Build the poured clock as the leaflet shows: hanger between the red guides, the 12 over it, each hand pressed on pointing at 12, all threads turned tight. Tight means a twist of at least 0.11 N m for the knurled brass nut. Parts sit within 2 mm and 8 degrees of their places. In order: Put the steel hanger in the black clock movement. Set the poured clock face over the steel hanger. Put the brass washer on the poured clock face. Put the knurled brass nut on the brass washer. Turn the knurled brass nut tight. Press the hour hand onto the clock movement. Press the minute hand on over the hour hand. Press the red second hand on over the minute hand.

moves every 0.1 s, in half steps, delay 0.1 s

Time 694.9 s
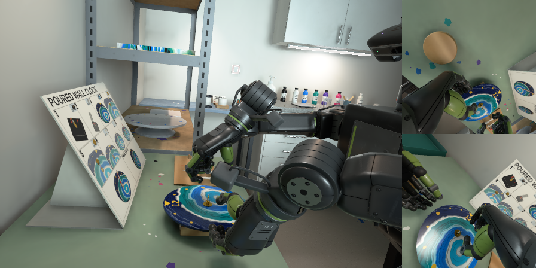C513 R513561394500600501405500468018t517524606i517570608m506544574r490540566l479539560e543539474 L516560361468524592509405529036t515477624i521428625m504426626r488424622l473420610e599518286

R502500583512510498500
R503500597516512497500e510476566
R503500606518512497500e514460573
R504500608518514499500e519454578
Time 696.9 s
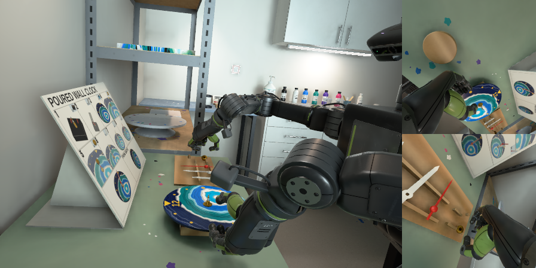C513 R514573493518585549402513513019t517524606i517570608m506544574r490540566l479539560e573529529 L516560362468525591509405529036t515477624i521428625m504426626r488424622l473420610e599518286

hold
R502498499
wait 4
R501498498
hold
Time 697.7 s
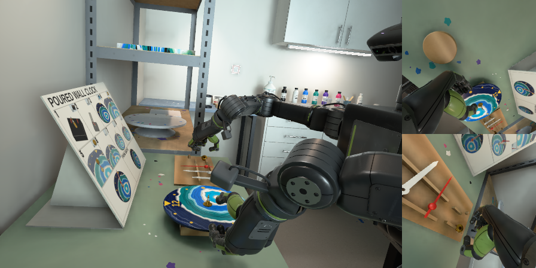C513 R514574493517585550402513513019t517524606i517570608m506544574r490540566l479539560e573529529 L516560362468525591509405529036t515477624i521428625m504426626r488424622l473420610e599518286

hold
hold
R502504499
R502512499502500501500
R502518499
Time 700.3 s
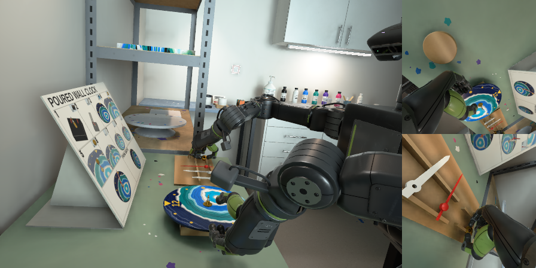C513 R514581493516584552401511512007t517530606i518561608m506544571r490540563l479539557e572531529 L516560361468525591509405529036t515477624i521428625m504426626r488424622l473420610e599518286

Rm500500497r500500497
Rm500500497r500500497l500500498
Rm500500497r500500497l500500498
hold
R502494501m500500497r500501497l500501498
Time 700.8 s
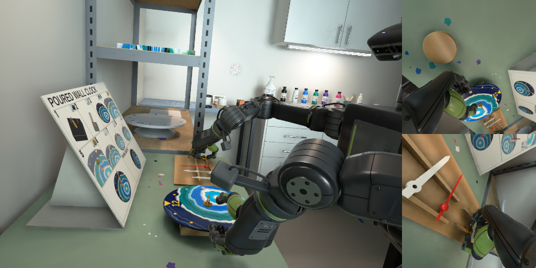C513 R514581493516584552401511512007t517531607i518561608m506544566r490540559l479539553e572531529 L516560361468525592509405529036t515477624i521428625m504426626r488424622l473420610e599518286

R502488501
R502474501
R502462499m500501498r500501499l500501499
R502462499
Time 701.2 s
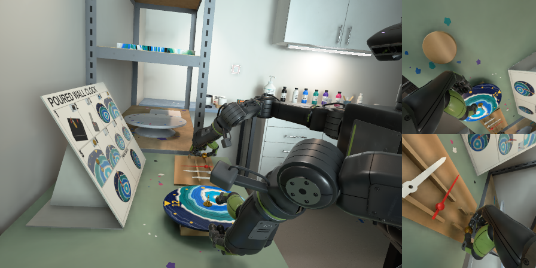C513 R514577493516584552401511512007t517531607i518561608m506544564r490541557l479540552e573530529 L516560362468525591509405529036t515477624i521428625m504426626r488424622l473420610e599518286

R502468499
R502482501r499501499l500501500
R502492499
hold
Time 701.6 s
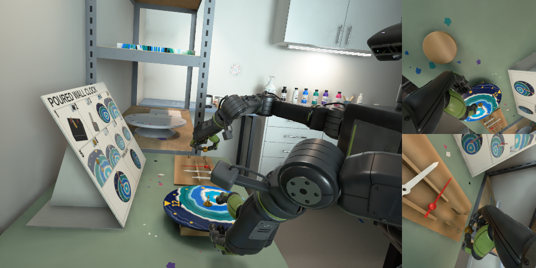C513 R514573493516584552401511512008t517531607i518561608m506545563r490542556l478542551e573528529 L516560362468525591509405529036t515477624i521428625m504426626r488424622l473420610e599518286

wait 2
R501494489498498501500
R501490475496494499500
R501482454493486498500
R501476435489478497500
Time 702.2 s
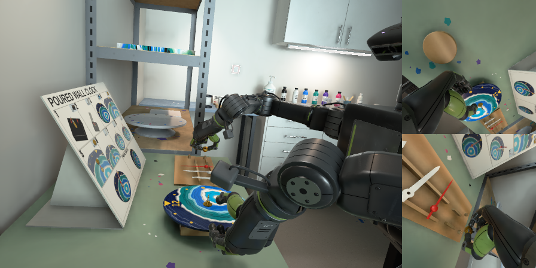C513 R514571489515585550401512509008t517531607i518561608m506545563r490542556l478542551e571528527 L516560362468525591509405529036t515477624i521428625m504426626r488424622l473420610e599518286

R502470418486472496500e477482478
R503466407484470495500e469480468
R501468401484470495500e466484464
R501474401482468495500e468490464
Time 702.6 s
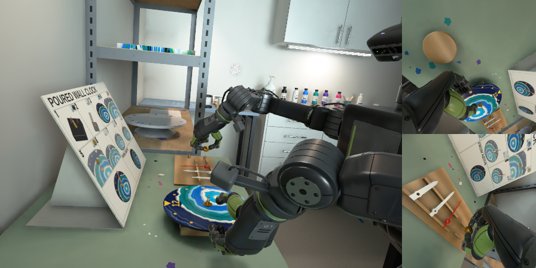C513 R514565470508590543402515487008t517531607i518561608m506545563r490542556l478542551e564524521 L516560362468525591509405529036t515477624i521428625m504426626r488424622l473420610e599518286

R501484401482468497500e471494465
R501490401482468497500
R501494399482468495500
R501498399482468495500
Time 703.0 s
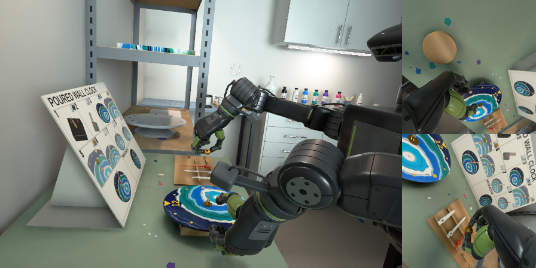C513 R513563448502594533409515462008t517531607i518561608m506545563r490542556l478542551e557524512 L516560361468525591509405529036t515477624i521428625m504426626r488424622l473420610e599518286

R501500399482468495500
R501498401482468495500
R499498402482468495500e473510452
R501498401480468496500e477508451
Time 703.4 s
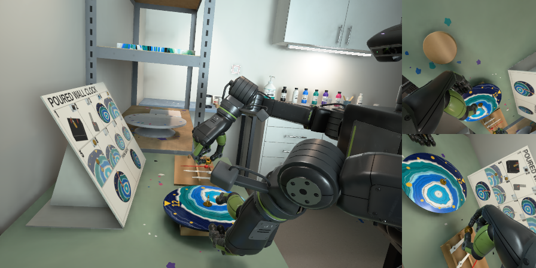C513 R513563426499598521421512440008t517531607i518561608m506545563r490542556l478542551e551526502 L516560361468525591509405529036t515477624i521428625m504426626r488424622l473420610e599518286

R499500402480468498500 Le498502501
R501502406482470497500e477522446
R499498415484472496500e480522448 Le500490500
R501510429486476496500
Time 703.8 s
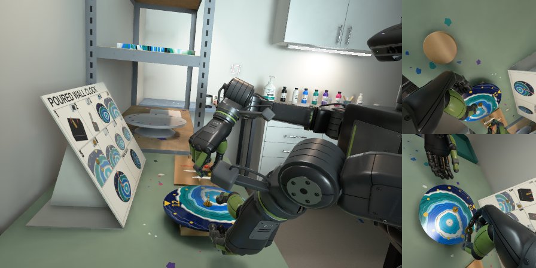C513 R513563404499600507437505422008t517531607i518561608m506545563r490542556l478542551e546529490 L516560361468524592509405529036t515477624i521428625m504426626r488424622l473420610e599517286

R502508445489482497500
R502508460491486499500
R501508475494492500500
R502504485496494501500
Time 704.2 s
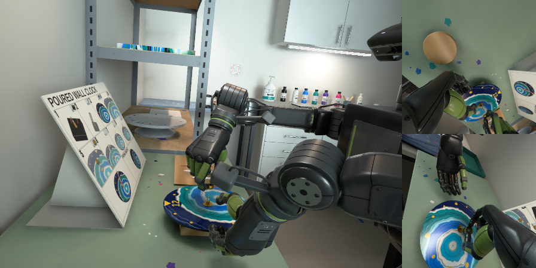C513 R513565392501600500448501415008t517531607i518561608m506545563r490542556l478542551e544533484 L516560361468524592509405529036t515477624i521428625m504426626r488424622l473420610e599518286

R501500496498498501500
hold
hold
hold
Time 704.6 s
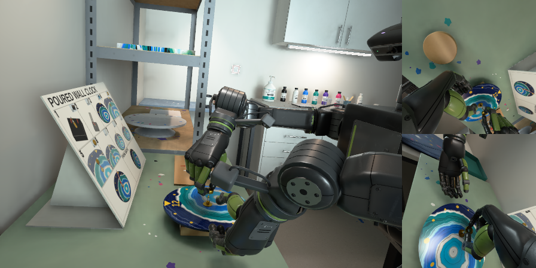C513 R512566391501600499449500414008t517531607i518561608m506545563r490542556l478542551e544533483 L516560361468525592509405529036t515477624i521428625m504426626r488424622l473420610e599518286

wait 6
R501496504t500506496r500501500
hold
R503498503
hold
hold
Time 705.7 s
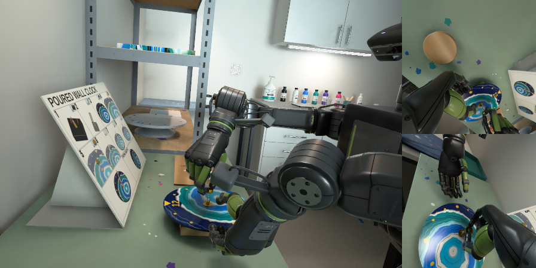C513 R513566391501600499449500414007t517531607i518561608m506545563r490543556l478542551e544533484 L516560361468525592509405529036t515477624i521428625m504426626r488424622l473420610e599518286

R501502502499500498500
R501508502497500497500
R501516502497500497500
R501520502499500496500
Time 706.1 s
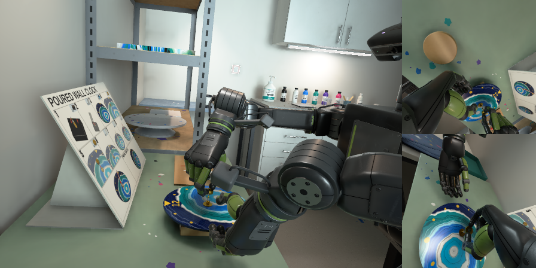C513 R512567391503600498449500414007t517531607i518561608m506545563r490543556l478542551e545535484 L516560361468524592509405529036t515477624i521428625m504426626r488424622l473420610e599518286

R501522502
R502518501
R502512501
R502510501
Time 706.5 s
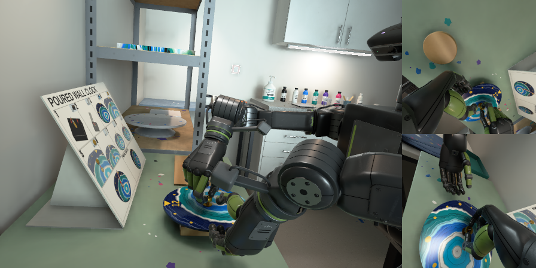C513 R512571391504600498449500414007t517531606i518562608m506545563r490543556l478542551e545537484 L516560361468525592509405529036t515477624i521428625m504426626r488424622l473420610e599518286

R501508502
hold
hold
R501502504500538500500
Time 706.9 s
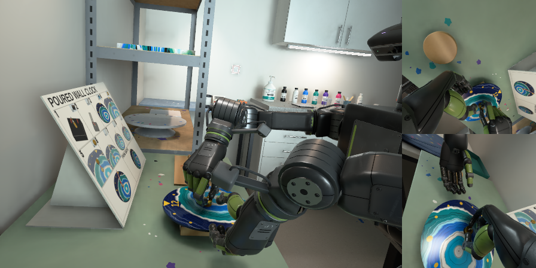C513 R513572391504600498449500414007t517531606i518562608m506545563r490543556l478542551e545538484 L516560361468524592509405529036t515477624i521428625m504426626r488424622l473420610e599518286

R501502504500576500500
R501500504500592500500
R501500504501594502500e492478459
R500500506501594502500
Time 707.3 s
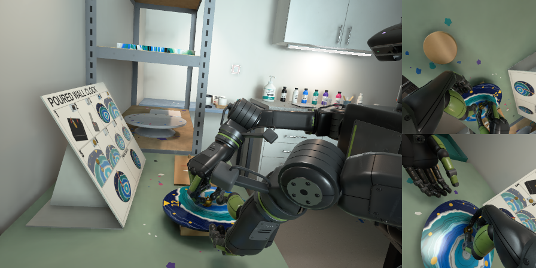C513 R513572391503600496409501458007t517532606i518562608m506545563r490543556l478542551e544534479 L516560361468525592509405529036t515477624i521428625m504426626r488424622l473420610e599518286

R500500506501594502500
R501500504500596500500e494484420
R501500504500594500500e501458420
R501500504502594501500e508434416 Le500500500
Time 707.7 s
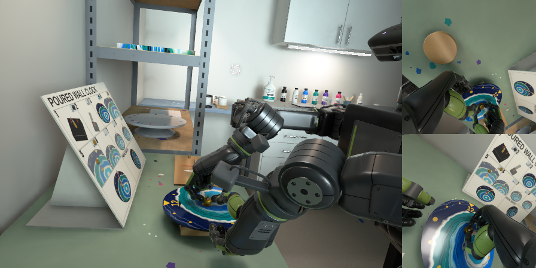C513 R513572391501600496403502525007t517532606i518562608m506545563r490543556l478542551e543529464 L516560361468525592509405529036t515477624i521428625m504426626r488424622l473420610e598517286

R502500506502588501500e515432418
R502498506501556502500
R499498504500520500500
hold
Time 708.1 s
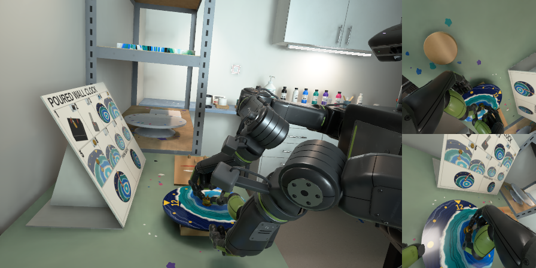C513 R513573391499600497422501563007t516532606i518562608m506545563r490543556l478542551e545521453 L516560361468524592509405529036t515477624i521428625m504426626r488424622l473420610e598518286

hold
Rt500503498i501494497
Rt500501499i500498499
Rt500499500i500501500
Rt500496500i500503500
R501498504t499495500i499505500
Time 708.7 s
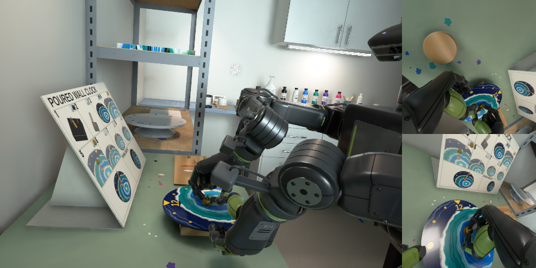C513 R513573391499600497422501563010t516530606i518563608m506545563r490543556l478542551e545521453 L516560361468525592509405529036t515477624i521428625m504426626r488424622l473420610e598518286

Rt500492502i499507500m500499505r500498503l501498502
Rt500495501m500499506r500497504l500499503
Rt501499500m500500506r500498506l500498505
Rm500500506
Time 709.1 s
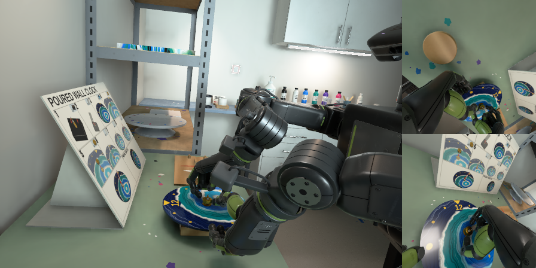C513 R513573391499600497422501563019t516523607i517570608m506544569r490540561l478540555e545521453 L516560361468525592509405529036t515477624i521428625m504426626r488424622l473420610e599518286

Rm500500505
Rr500500502l501500502
R502490501r500500502
R502482501502500499500m500500501r500500502l501500502
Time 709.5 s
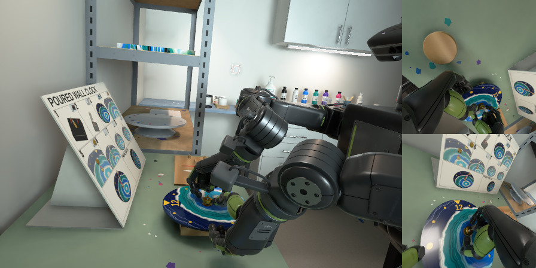C513 R513572391499600497422501563018t517524606i517570608m506544574r490540564l479539558e545520453 L516560361468524592509405529036t515477624i521428625m504426626r488424622l473420610e599518286

R502474499r500500502
R502470499501500498500l500500501
R502470499501500498500l500500501e505478490
R502474501502500499500
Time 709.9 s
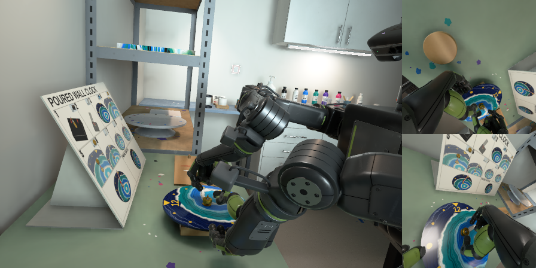C513 R513567391501600498422502562018t517524606i517570608m506544574r490540566l479539559e546517452 L516560361468524592509405529036t515477624i521428625m504426626r488424622l473420610e599518286

R502482501i500499499
hold
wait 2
Rt500499501i500501503m500500501
Rt501494509i500509511m499500512
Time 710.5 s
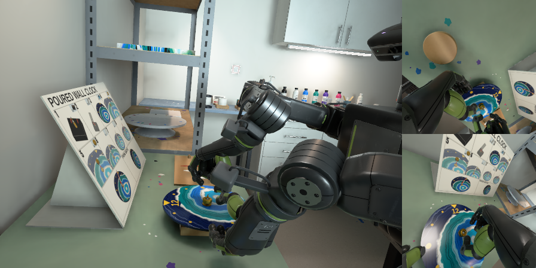C513 R513565391501600499422501563018t517524606i517569608m506544574r490540566l479539560e546515451 L516560361468525592509405529036t515477624i521428625m504426626r488424622l473420610e599518286

Rt501482517i501522517m498511533
Rt501471515i505530513m499541546
Rt498472506i506521504m501554535
Ri505508500m502547515
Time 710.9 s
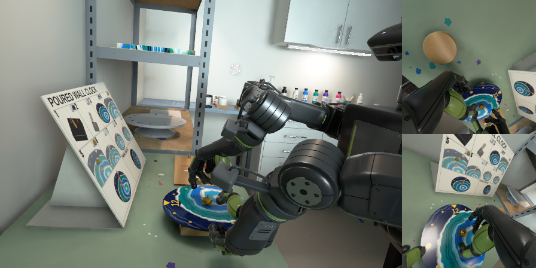C513 R513565391501600499422501562070t518500625i520599626m504569620r490540566l479539560e546515451 L516560361468525592509405529036t515477624i521428625m504426626r488424622l473420610e599518286

Rt498492498i503504498m501526501
hold
hold
hold
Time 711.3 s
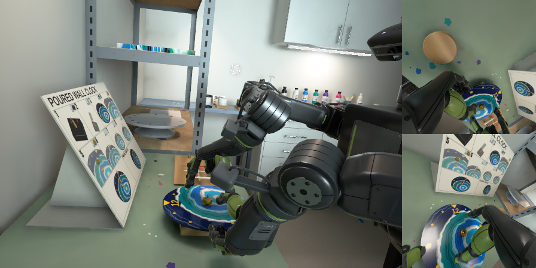C513 R513565391501600499422501562096t515488623i524602626m506606625r490540566l479539560e546515451 L516560361468525592509405529036t515477624i521428625m504426626r488424622l473420610e599518286

hold
R501498502500480500500t500517502i500492500m500489500e499490511
R501498502500460500500t500518502i500491500m500487500e499476532
R501498504500452500500t500515501i500491499m500487500
R503498503500450500500t500511500i500491499m500488500
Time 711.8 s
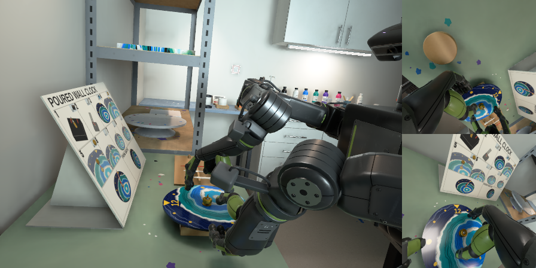C513 R513565391501600499412501547076t515503625i523593626m506595625r490540566l479539560e546512457 L516560361468524592509405529036t515477624i521428625m504426626r488424622l473420610e599517286

R503500503500450500500t500513500i500489500m500488500e497496545
R501500502500452500500t500513500i500488500m500488500
R501498502500452500500t500511500i500488500m500488500e496512541
R502498501500452500500t500509500i500488500m500488500
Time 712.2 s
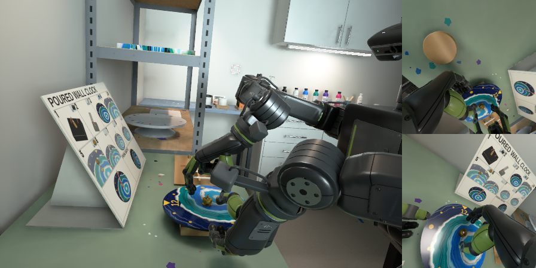C513 R513565391501600500401501512047t515518625i523579625m506580625r490540566l479539560e545513466 L516560361468525592509405529036t515477624i521428625m504426626r488424622l473420610e599517286

R501498504500452500500t500509500i500488500m500488500
R501498502498452499500t500510500i500488500m500488500
R502500501498452499500t500510500i500489500m500489500
R502498501500452500500t500507498i500496499m500497499r500500499l500500499
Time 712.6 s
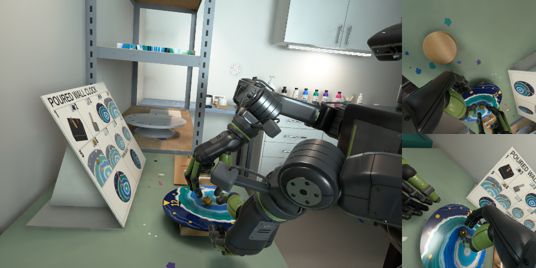C513 R513565391501600499403501476020t515530625i524564626m506564625r490540566l479539560e545516476 L516560361468525592509405529036t515477624i521428625m504426626r488424622l473420610e599517286

R502498501500450500500t500504500i500496500m500496500r501500500l501500500
R501498504500450500500t500507498i500496499m500496499r500500499l500500499
R501498504498452501500t501516495i499491498m500492497r500500497l500500498e503514530
R502498501498452501500t500503499i500498499m500499499r499500500l500500501
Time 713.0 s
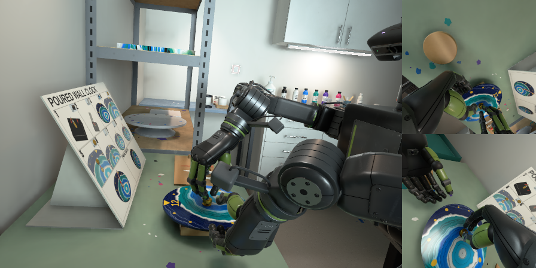C513 R513565391501600500418501442005t516538623i524557625m506558624r490540565l479539559e545519482 L516560361468524592509405529036t515477624i521428625m504426626r488424622l473420610e599517286

R502500501500450500500t499493502i500503501m500502502r500500502
R501500502500450500500t499490503r500500502
R501498502499452498500 L501498502
R503498503500452500500t500499500
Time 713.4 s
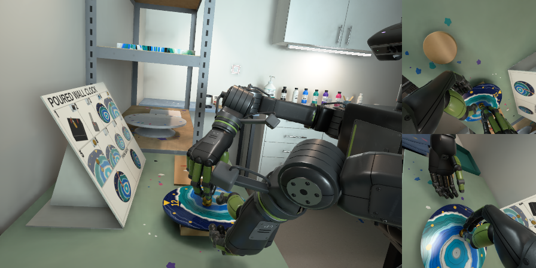C513 R513565391501600499444500417009t515535624i523558625m506558626r490540566l479539560e545523485 L516560361468525592509405529036t515477624i521428625m504426626r488424622l473420610e599517286

R502498501500450500500
R502498501500450500500t500501500
R502498501500450500500
R503498503498450501500
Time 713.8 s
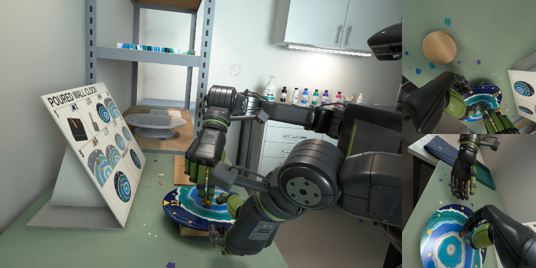C513 R513565391501600499477500403009t515535624i523558625m506558626r490540566l479539560e544528483 L515560361468525592509405529036t515477624i521428625m504426626r488424622l473420610e599517286

R502500501498450501500e494512475 Le500500500
R501498502500450500500
R501498502500452500500
R503498503500452500500
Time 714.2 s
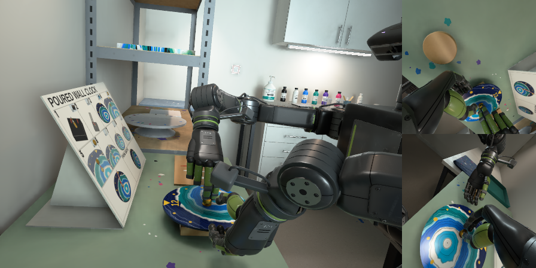C513 R513565391501600499514499401009t515535624i523558625m506558626r490540566l479539560e543531477 L515560361468525592509405529036t515477624i521428625m504426626r488424622l473420610e599517286

R503498503501450502500e497494455 Le500500500
R502498501501450502500
R501496502500452500500
R501496502500454500500
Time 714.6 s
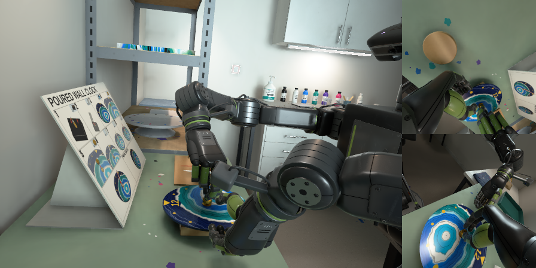C513 R513565391501600499548499412009t515535624i523558625m506558626r490540566l479539560e543530467 L515560361468524592509405529036t515477624i521428625m504426626r488424622l473420610e599517286

R501498502500470500500
hold
R503498503
hold
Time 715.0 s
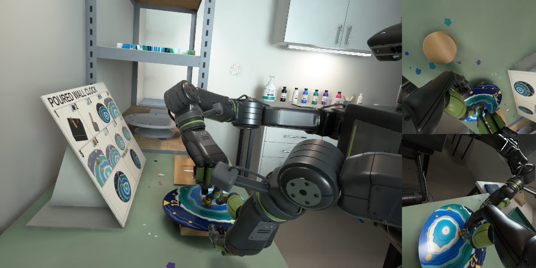C513 R513565391502600499563498422009t515535624i523558625m506558626r490540566l479539560e543530462 L515560361468524592509405529036t515477624i521428625m504426626r488424622l473420610e599517286

R501500504
R501508502
R501516502501502502500
R501512504
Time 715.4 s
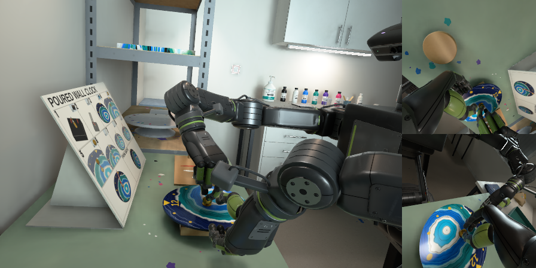C513 R513567391501600499563498422009t515535624i523558625m506558626r490540566l479539560e543531462 L516560361468524592509405529036t515477624i521428625m504426626r488424622l473420610e599517286

R501506504500508500500
R501506502502546499500e501502550
R501506502502588499500
R503506503500602500500t501499500e509486600
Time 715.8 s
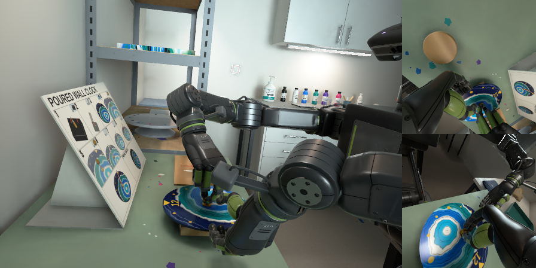C513 R513567391501600501543500410008t514536624i523559625m506559626r490540566l479539560e543530472 L516560361468524592509405529036t515477624i521428625m504426626r488424622l473420610e599517286

R504506505498600501500t502498501
R503506503498594501500
R502506501498588501500t503497501m501500499e510454534
R503506503500586500500
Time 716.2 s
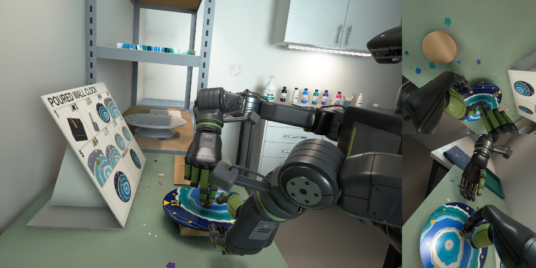C513 R512567391500600500474500404008t513537624i523559625m506559626r490540566l479539560e545522485 L516560361468524592509405529036t515477624i521428625m504426626r488424622l473420610e599518286

R503508503500586500500t503497501i501499500e504466499
R504506501498588501500t503496501e499486482
R504506501498592501500i500499500m499500500
R502506501500602500500
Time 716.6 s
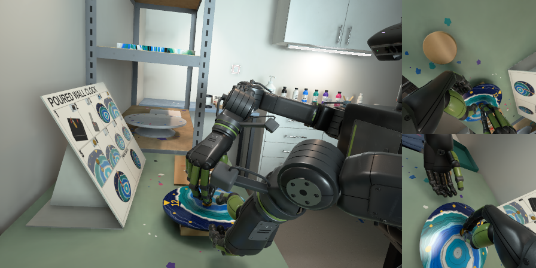C513 R513567391501600500422501438008t514536624i524559626m507559625r490540566l479539560e545516481 L516560361468525592509405529036t515477624i521428625m504426626r488424622l473420610e599517286

R502506501500610500500e496474418
R502504501501614502500t503496502
R502504501501614502500
R502504501502614501500e509500391
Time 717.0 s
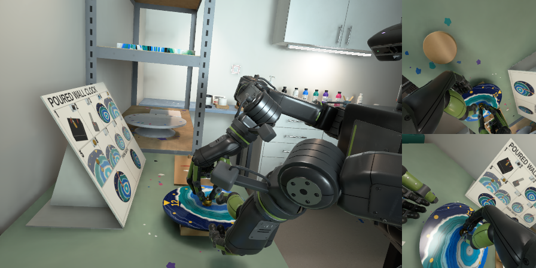C513 R513567391502600499401502513009t515535625i524558625m506559625r490540566l479539560e545512463 L516560361468524592509405529036t515477624i521428625m504426626r488424622l473420610e598517286

R504500501502596501500
R504488499502554501500
R502480501500500500500t503498500
R503484503500444500500t500501499
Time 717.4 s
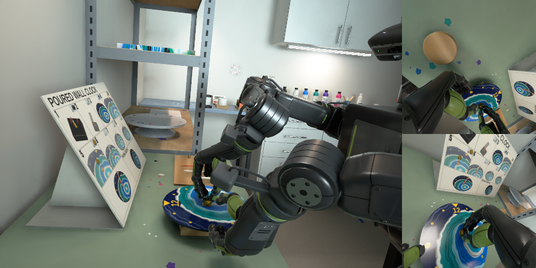C513 R513566391502600500421501562012t517532626i524558625m506559625r490540566l479539560e547512452 L515560361468524592509405529036t515477624i521428625m504426626r488424622l473420610e598517286

R504494505500404500500t498502499
R503500503500390500500t498502499
R502500501498388501500
R502502499498386499500t499501500
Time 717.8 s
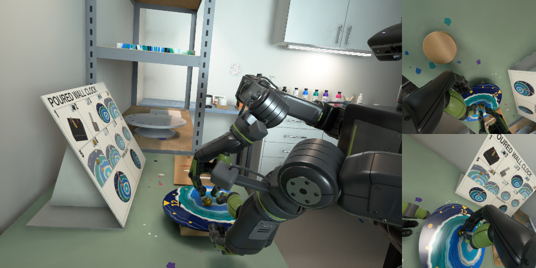C513 R513565391501600500400501498010t516534624i524558625m506559625r490540566l479539560e545513471 L516560362468525592509405529036t515477624i521428625m504426626r488424622l473420610e598517286

R502502501499390498500e504532580
R502500501498400501500
R500498500498406499500
R501500502498410499500
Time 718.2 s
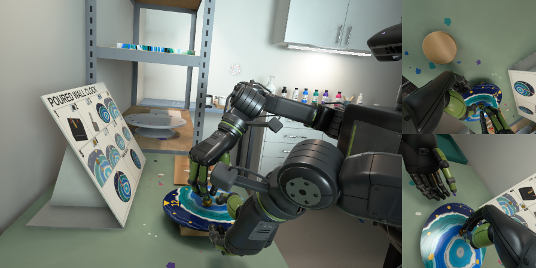C513 R513565391501600501430501428009t515535625i524558625m506559625r490540566l479539560e545520484 L515560361468525592509405529036t515477624i521428625m504426626r488424622l473420610e599517286

R501500502498412499500
R501500502498412499500
R502498499500408500500e489550457
R502500501500406500500e488548433
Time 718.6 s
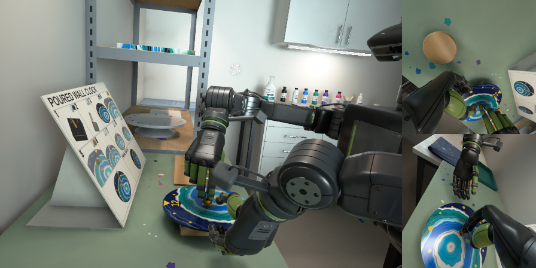C513 R513566391502600500488500401009t515535625i524558625m506559625r490540566l479539560e544530481 L515560361468525591509405529036t515477624i521428625m504426626r488424622l473420610e599517286

R502500501500400500500
R501500502498394501500
R502502501498424501500
R502510501500472500500
